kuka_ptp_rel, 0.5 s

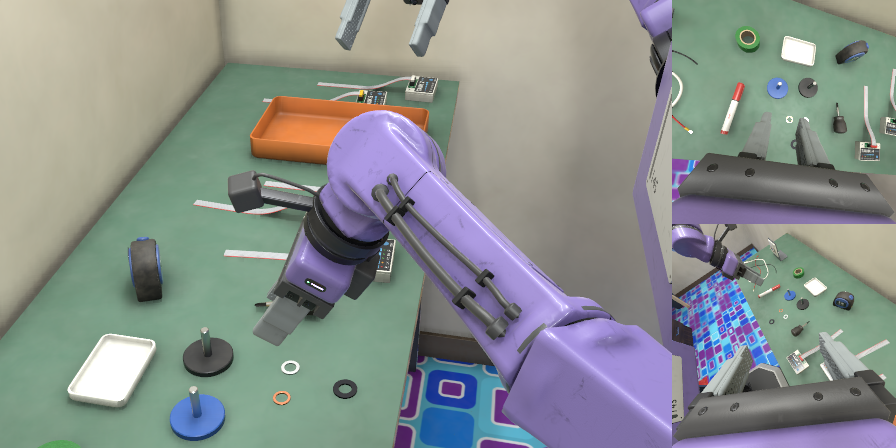R joints 142 67 60 114 124 68 -46, 463 -143 308, 20 74 -65, 92 -36 -14, 94. L joints 128 67 64 126 62 81 38, 500 220 175, 49 -10 -87, -2 -99 10, 36. Torso joints 661. Camera 333 737 653, 17 -80 -57, -98 -21 -1

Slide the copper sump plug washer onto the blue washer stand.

R: PTP_REL {A1 0.07, A2 0.02, A3 0.02, A4 0.08, A5 -0.03, A6 0.00, A7 0.09}
L: PTP_REL {A1 -11.38, A2 -12.87, A3 -2.18, A4 -8.72, A5 -0.60, A6 -5.14, A7 -1.53}
